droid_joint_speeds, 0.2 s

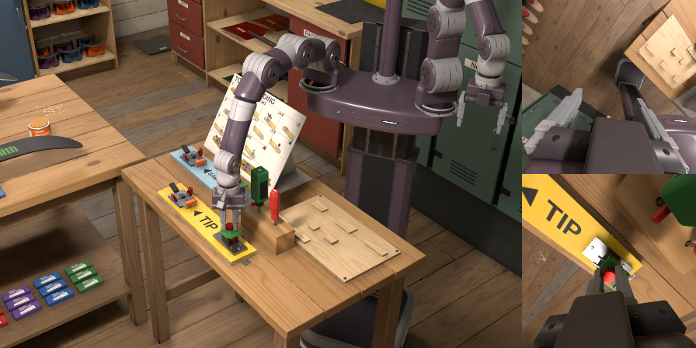R joints 14 69 9 74 1 28 143, 515 -302 80, 0 0 -100, -38 93 0, 24. L joints 38 -7 1 133 0 52 -37, 249 334 428, -1 0 -100, 0 -100 0, 94. Torso joints 899. Base. Camera 2002 431 1346, -77 -33 -55, -39 92 0

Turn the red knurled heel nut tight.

[0.00, -0.01, 0.02, -0.01, 0.00, 0.00, 0.96, 0.85, 0.00, 0.00, 0.00, 0.00, 0.00, 0.00, 0.00, 0.00, 0.000, 0.000, 0.000, 0.00]
